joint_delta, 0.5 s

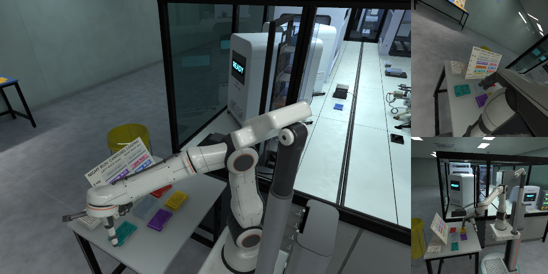R joints -43 2 108 -64 86 74, 502 230 315, 0 -1 -100, 72 -69 0, 136, tips 21 -14 176, 34 147 178, 9 147 178, -14 57 94, -30 56 85. Torso joints 584. Base. Camera -115 588 1094, 43 -73 -53, -87 -50 -1

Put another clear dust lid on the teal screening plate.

R500500495499505495500t500500500i500500500m500500499r500500500l501500499 T485 B500500500
